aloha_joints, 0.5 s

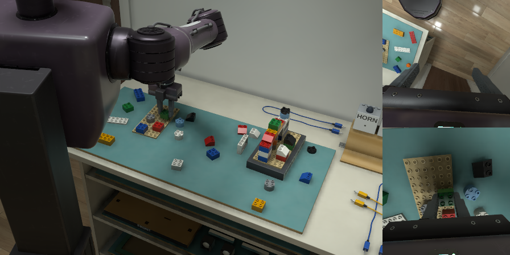R joints 79 21 -113 64 -61 2 -28, 549 -158 52, 0 0 -100, -29 -96 0, 30. L joints -12 138 20 106 -76 45 126, 433 353 455, 0 0 -100, 0 100 0, 110. Torso joints 834. Base. Camera -758 -416 991, 79 10 -60, 13 -99 1
[-0.203, 2.411, 0.346, 1.855, -1.319, 0.786, 2.201, 1.00, 1.383, 0.373, -1.976, 1.119, -1.069, 0.041, -0.486, 0.28, 0.834, 0.000, 0.000, 0.000]

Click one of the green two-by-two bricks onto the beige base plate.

[-0.204, 2.411, 0.346, 1.854, -1.319, 0.786, 2.201, 1.00, 1.366, 0.359, -1.981, 1.091, -1.052, 0.041, -0.495, 0.00, 0.834, 0.000, 0.000, 0.000]
